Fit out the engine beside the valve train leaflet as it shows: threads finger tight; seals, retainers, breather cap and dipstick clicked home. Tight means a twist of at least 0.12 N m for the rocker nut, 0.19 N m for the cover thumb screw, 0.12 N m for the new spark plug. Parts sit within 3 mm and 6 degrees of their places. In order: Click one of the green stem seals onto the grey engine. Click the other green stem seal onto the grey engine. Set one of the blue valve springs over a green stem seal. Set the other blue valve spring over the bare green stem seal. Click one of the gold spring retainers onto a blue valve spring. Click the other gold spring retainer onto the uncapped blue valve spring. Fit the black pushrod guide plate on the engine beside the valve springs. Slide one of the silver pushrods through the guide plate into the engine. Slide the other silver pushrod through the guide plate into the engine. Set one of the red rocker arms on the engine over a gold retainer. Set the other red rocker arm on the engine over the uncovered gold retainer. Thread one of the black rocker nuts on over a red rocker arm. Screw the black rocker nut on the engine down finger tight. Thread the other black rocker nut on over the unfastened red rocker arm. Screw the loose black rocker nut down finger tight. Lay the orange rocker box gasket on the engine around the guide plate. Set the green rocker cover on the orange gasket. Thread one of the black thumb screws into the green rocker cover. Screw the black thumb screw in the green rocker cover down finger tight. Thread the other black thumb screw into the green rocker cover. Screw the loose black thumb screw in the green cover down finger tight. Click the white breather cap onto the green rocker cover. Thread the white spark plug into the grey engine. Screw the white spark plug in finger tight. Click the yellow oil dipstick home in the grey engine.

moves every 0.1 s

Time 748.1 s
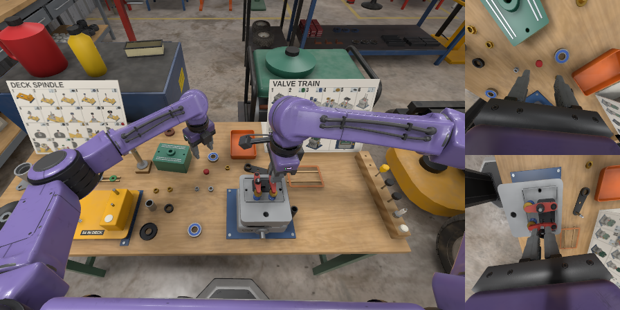C553 R530621322500600500488500599013e608558292 L474647364500600500574500567050e416589303

R500506500
R500506500
hold
hold
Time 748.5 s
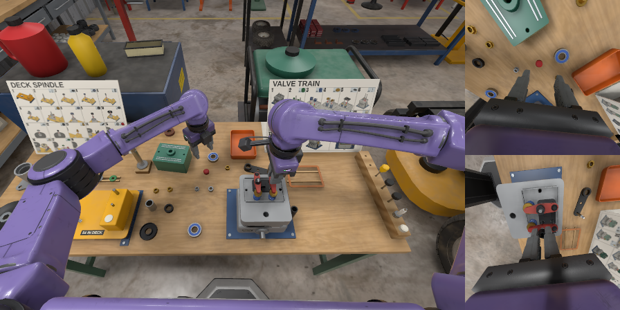C553 R530623322500600500488500599013e608559292 L474647364500600500574500567050e416589303

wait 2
R500501500
R500503500
R500505500
R500506500500503500500
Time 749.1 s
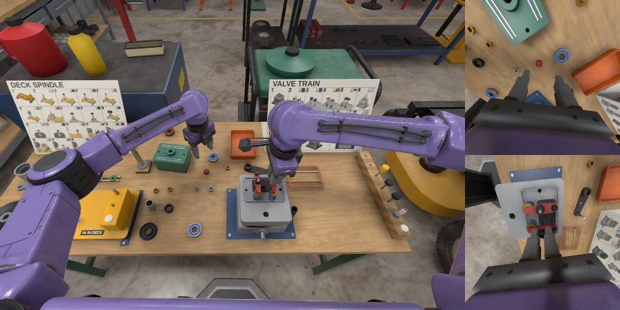C553 R530624322500600500488500599013e608560292 L474647364500600500574500567050e416589303

R500504499500523500500
R500502500500545500500
R500501500500564500500e498484498
R500501500500573500500
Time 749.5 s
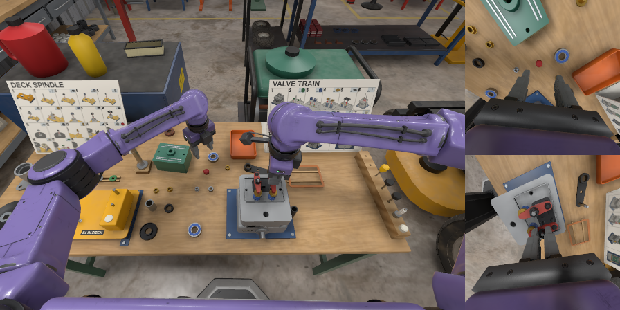C553 R530625322500600500525500597013e607557292 L474647364500600500574500567050e416589304

R500501500501576500500
R500501500500577500500e495479497
R500501499500577500500
R500501499500577500500e493479497
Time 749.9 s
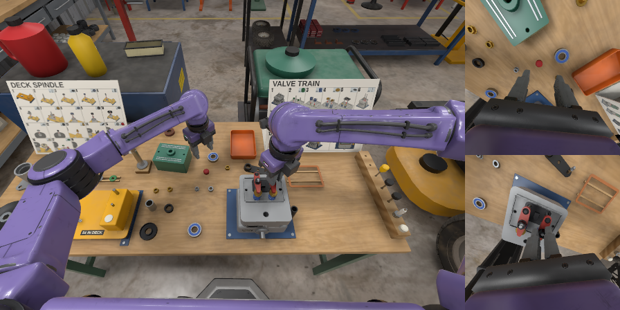C553 R530625323500600500588500548013e605550291 L474647364500600500574500567050e416589304

R500501499500578500500
R500501499500578500500
R500501499500578500500e489476496
R499501499500577500500
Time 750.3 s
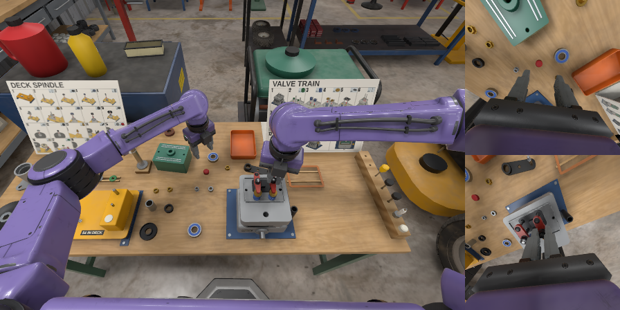C553 R530625323500600500594500466013e602542290 L474647364500600500574500567050e416589304

R499501499500577500500e486476495
R499501499500577500500
R499501499500578500500e482474494
R499501499500578500500
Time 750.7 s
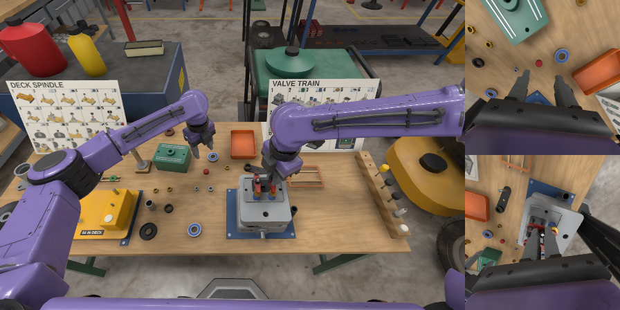C553 R530625322500600500538500408013e598534288 L474647364500600500574500567050e415589304

R499501499500578500500
R499501500500577500500e476472491
R499501500500577500500
R499501500500577500500
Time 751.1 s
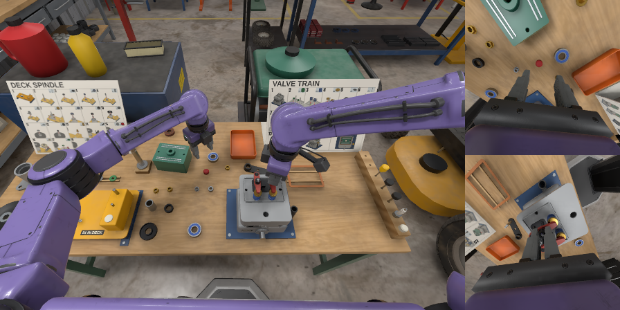C553 R530625322500600500457500410013e591525285 L474647364500600500574500567050e416589304

R499501500500577500500e468473488
R499501500500578500500
R499501500500578500500
R499501500500578500500e462477486
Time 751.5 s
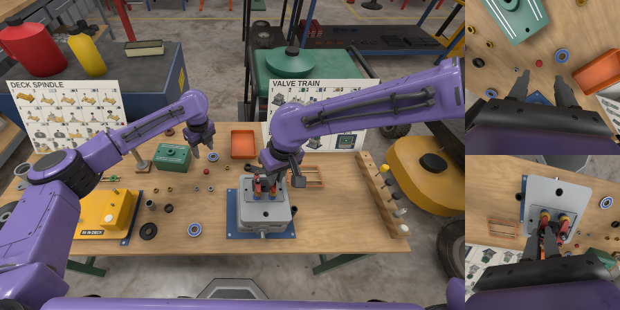C553 R530625322500600500404500472013e580517281 L474647364500600500574500567050e416589304

R499500501500577500500 L500500500
R499500501501573500500
R499500501501554500500
hold
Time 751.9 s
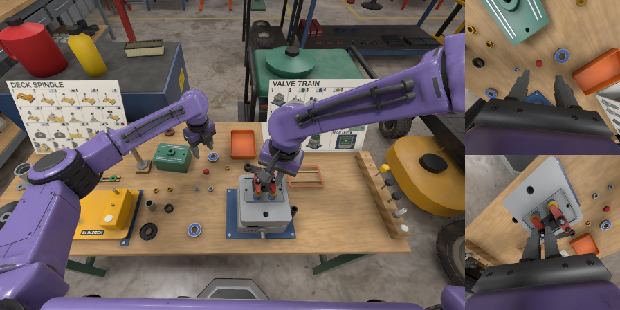C553 R530625322500600500412500548013e568511277 L474647364500600500574500567050e416589304

hold
R500500501500504500500
hold
hold
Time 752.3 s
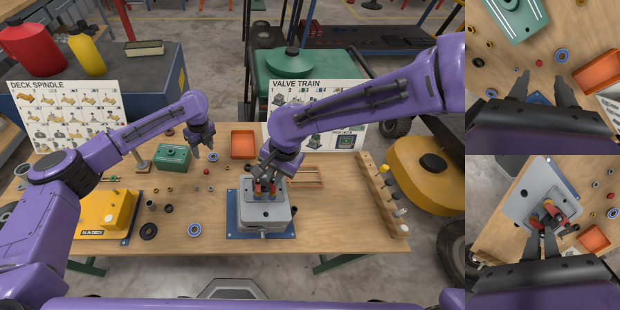C553 R530625322500600500418500558013e566510276 L474647364500600500574500567050e416589304

R500500501500500500511
hold
R500500500500496500500
R500500499500477500500e515505506
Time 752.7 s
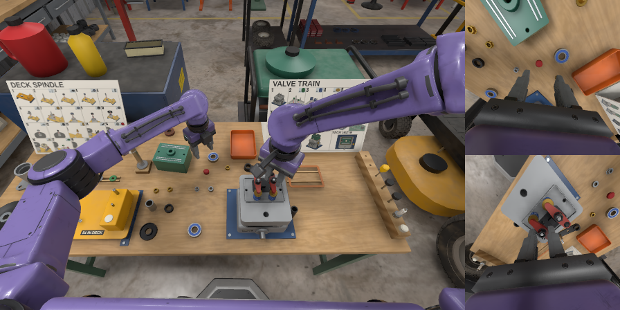C553 R530625322500600500418500557024e567510276 L474647364500600500574500567050e416589303

R500500499500454500500
R500500499500436500500
R500501500500427500500e540520515
R500501500500424500500
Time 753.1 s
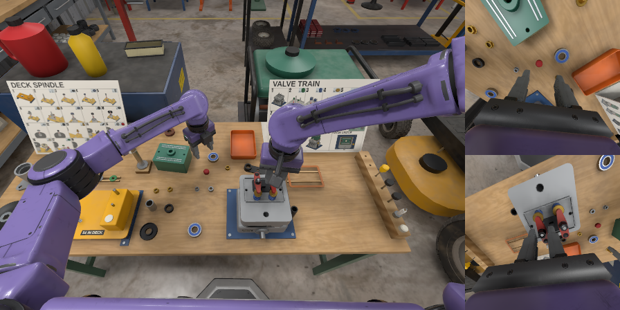C553 R530625322500600500400500504024e576514280 L474647364500600500574500567050e416589304

R500500501500423500500
R500500501500423500500e537527514
R500499501500423500500
R501500500500423500500
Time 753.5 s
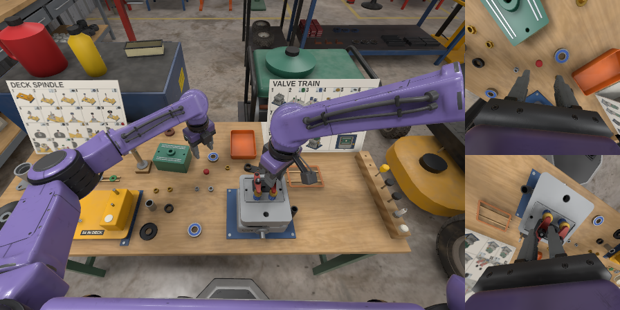C553 R530625322500600500430500428024e587522284 L474647364500600500574500567050e416589304

R501500500500423500500e529530511
R500500500500423500500
R500500500500423500500
R500500500500423500500e521529508
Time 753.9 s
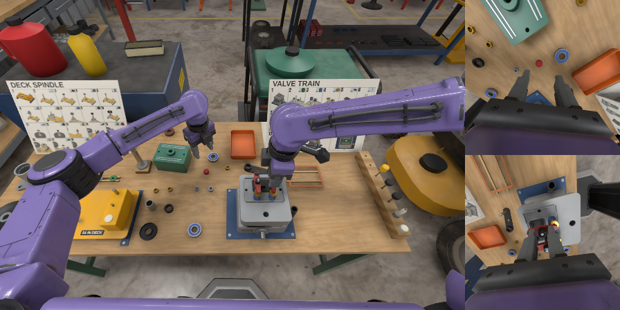C553 R530625322500600500506500400024e595531288 L474647364500600500574500567050e416589303

R500500500500423500500
R500500500500423500500
R501500500500423500500e516528506
R500500500500423500500
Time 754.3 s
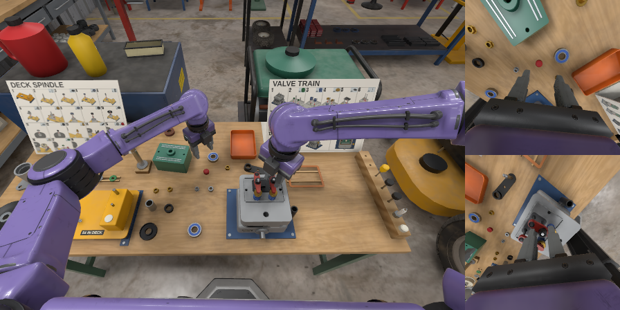C553 R530625322501600500578499438024e601540290 L474647364500600500574500567050e416589303

R500500500500423500500
R500500500500423500500e511526504
R500500500500423500500
R500500500500423500500
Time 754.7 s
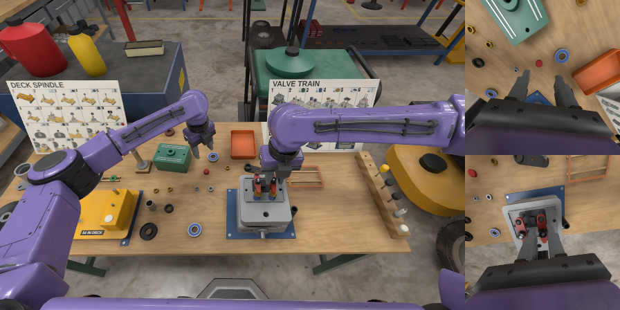C553 R530625322501600500599499516024e604548291 L474647364500600500574500567050e416589303

R500500500500423500500e508525503
R500500500500422500500
R500501500499424500500
R501501500499434500500
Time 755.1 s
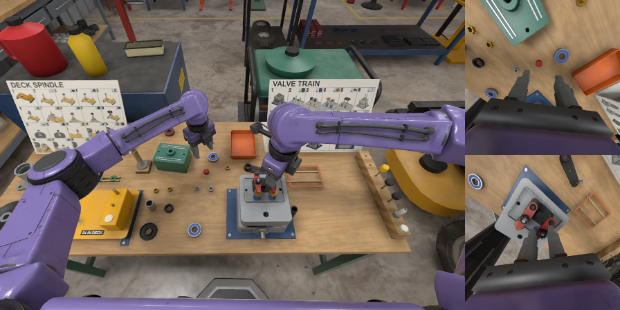C553 R530625322500600500554499584024e607555292 L474647364500600500574500567050e416589304

R501500500500448500500
R500500500500467500500
R500500500500482500500
hold
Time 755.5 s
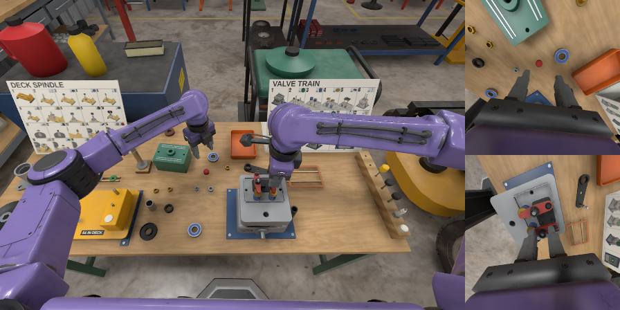C553 R530625322500600500511500599024e607558292 L474647364500600500574500567050e416589304

R500500500500498500476
hold
hold
hold
R500500500500501500500
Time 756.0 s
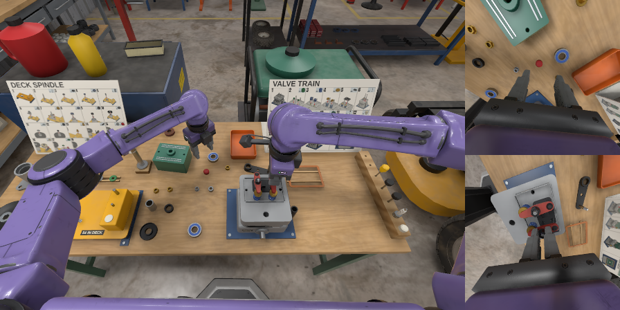C553 R530625322500600500509500600013e607558292 L474647364500600500574500567050e416589304

R500500500500508500500e501502500
R500501500500518500500
R500501500500537500500
R500501500500555500500
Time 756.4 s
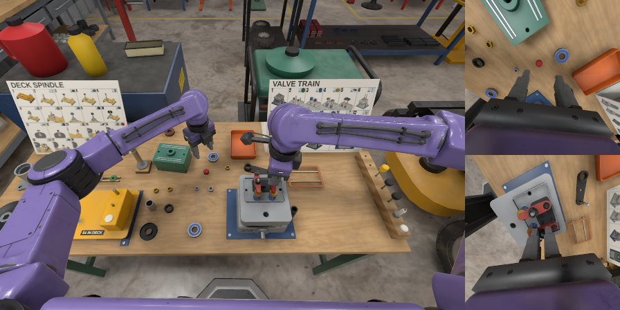C553 R530625322500600500525500597013e607558292 L474647364500600500574500567050e416589304

R500501500500568500500e496482498
R500501500500574500500
R500501500500576500500
R500501500500577500500e493479497
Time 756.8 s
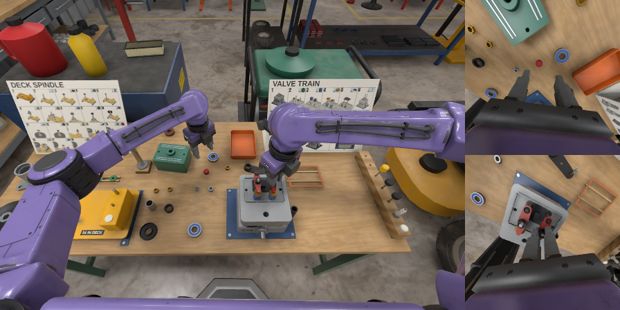C553 R530625322500600500584500554013e606551292 L474647364500600500574500567050e416589304

R500501500500577500500
R500500500500578500500e491479497
R500500500500577500500
R499500500500578500500
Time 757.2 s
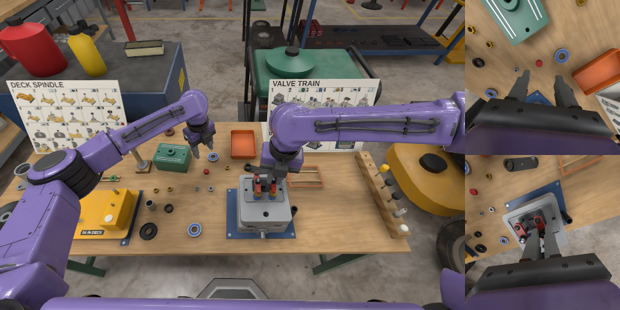C553 R530625322500600500596500473013e603544291 L474647364500600500574500567050e416589304

R499500500500577500500e487475495
R499500500500578499500
R499500500500577499500e485474494
R499500500500577500500
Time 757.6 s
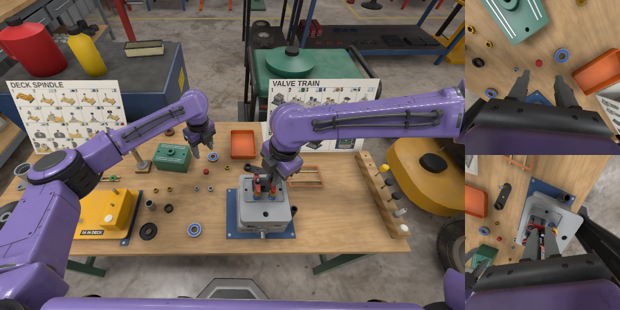C553 R530625322500600500545500410013e598536289 L474647364500600500574500567050e415589304

R499500500500577500500
R499500500500578500500e477472492
R499500500500578500500
R499500500500578500500
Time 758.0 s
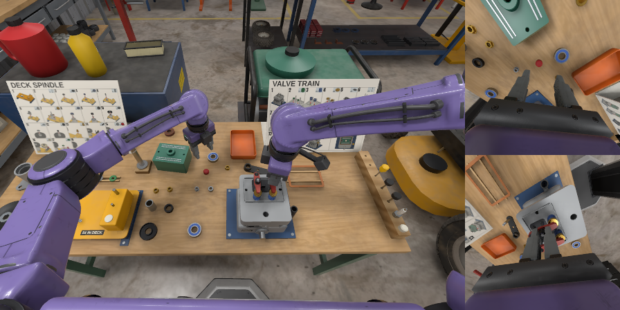C553 R530625322500600500463500407013e592527286 L474647364500600500574500567050e415589304

R499500500500577500500e470472489
R499500500500577500500
R499500500500577500500e466475487
R499500500500578500500
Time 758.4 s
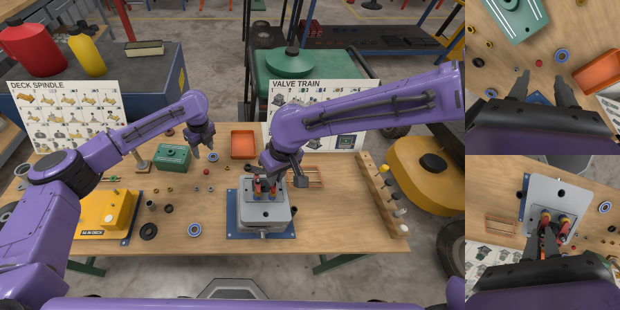C553 R530625322500600500406500465013e582518282 L474647364500600500574500567050e416589304

R499500500500578500500e462479485
R499500500500574500500
R499500500500554500500
R499500500500531500500
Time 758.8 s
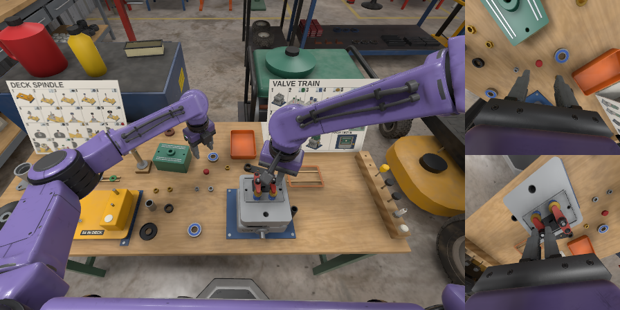C553 R530625322500600500409500542013e571512278 L474647364500600500574500567050e416589304

hold
hold
hold
hold
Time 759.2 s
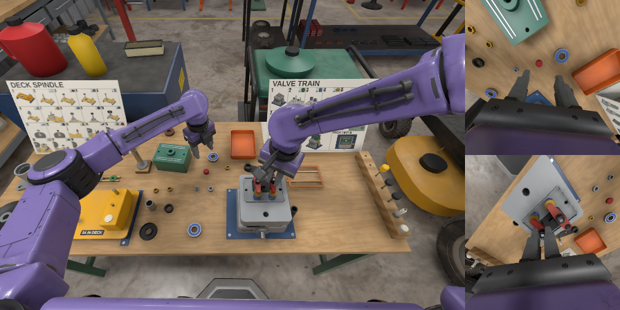C553 R530625322500600500414500552013e569511277 L474647364500600500574500567050e416589304

R500500500500500500511
hold
R500500500
hold
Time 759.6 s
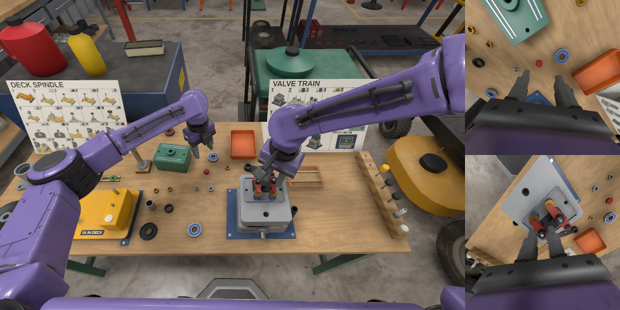C553 R530625322500600500414500552024e569511277 L474647364500600500574500567050e416589303

R500500500500496500500
R500500500500476500500
R500500500500454500500e525511510
R500500500500436500500
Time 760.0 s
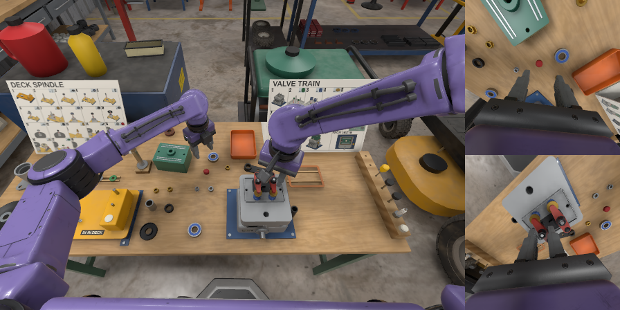C553 R530625322500600500406500534024e572512278 L474647364500600500574500567050e416589304

R501500500500427500500e539521515
R501500500500424500500
R500500500500423500500e538527514
R500500500500423500500
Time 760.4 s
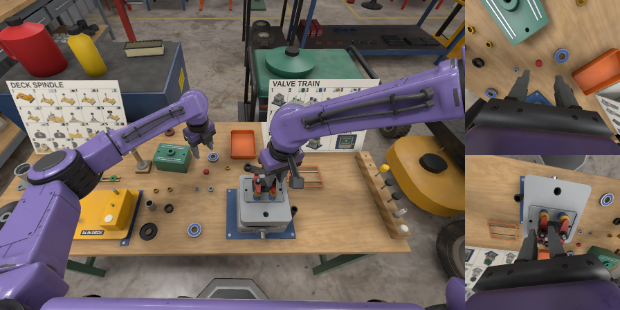C553 R530625322500600500410500456024e583519283 L474647364500600500574500567050e415589303

R500500501501423500500
R500500501501423500500e530529511
R500500500500423500500
R500500500500423500500e525531510
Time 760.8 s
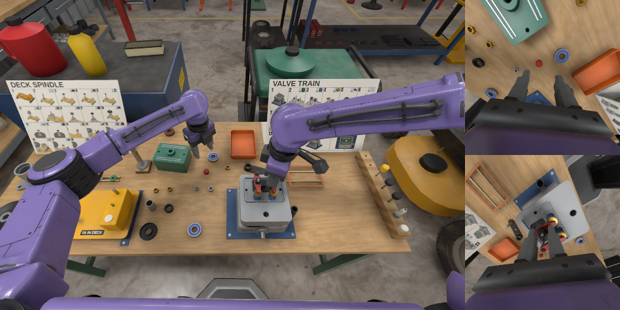C553 R530625322500600500472500404024e593528287 L474647364500600500574500567050e416589303

R500500500500423500500
R501500500500423500500e521529507
R500500500500423500500
R500500500500423500500e516528506
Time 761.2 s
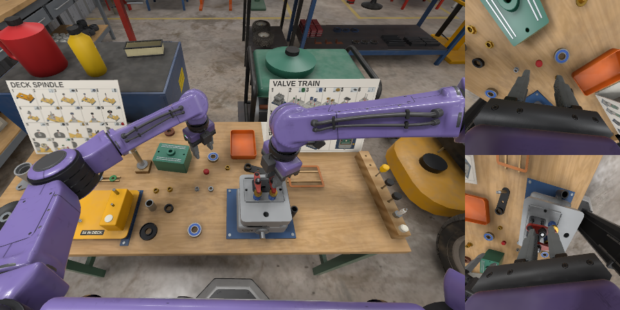C553 R530625322500600500553500415024e600537289 L474647364500600500574500567050e416589303

R500500500500423500500
R500500501500423500500
R500500500500423500500e512525504
R500500500500423500500
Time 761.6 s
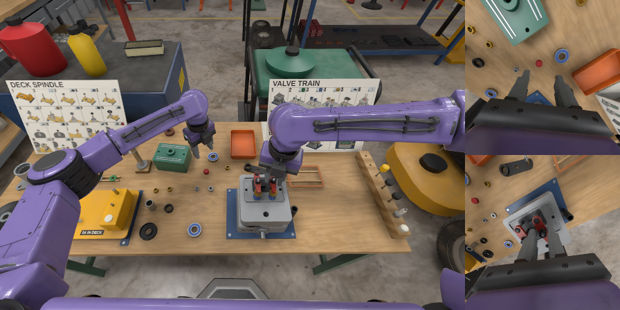C553 R530625322500600500598500482024e603545291 L474647364500600500574500567050e416589303

R500500500500423500500
R501500500500423500500e508524503
R500500500500423500500
R500500500500423500500
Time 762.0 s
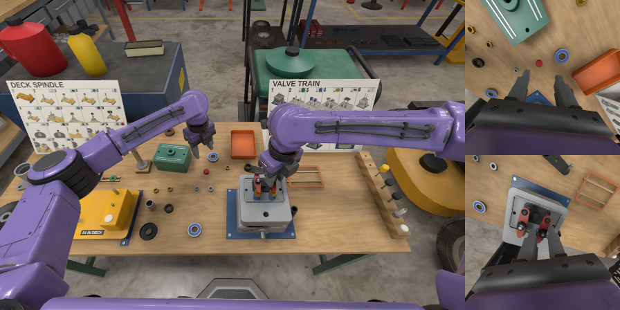C553 R530625322501600500579499561024e606553292 L474647364500600500574500567050e416589304

R500500500500425500500e505521502
R500500500500434500500
R500500500500447500500
R500500500500466500500
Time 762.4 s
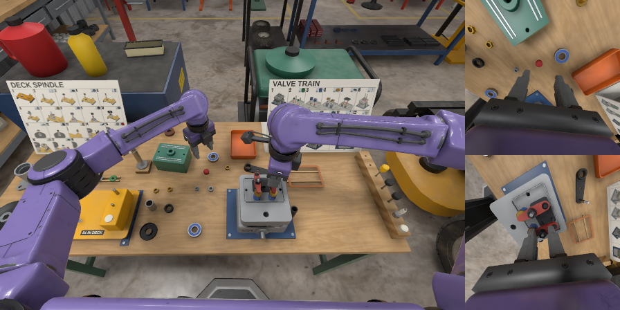C553 R530625322500600500517499598024e607558292 L474647364500600500574500567050e416589303

hold
hold
R500500500500498500476
hold
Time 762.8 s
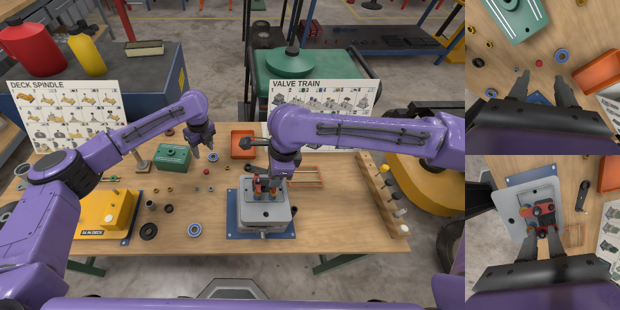C553 R530625322500600500502500600014e607559292 L474647364500600500574500567050e416589303

hold
hold
R501500500500501500500
R501501500500508500500
R500501500500518500500e500499500
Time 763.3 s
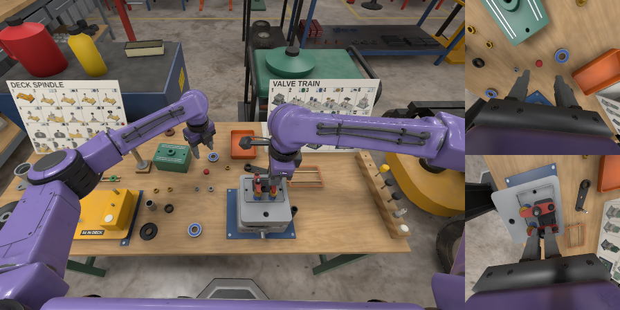C553 R530625322500600500505500600013e608559292 L474647364500600500574500567050e416589304

R500501500500537500500
R500501500500555500500
R500501500500568500500e497482498
R500501500500574500500
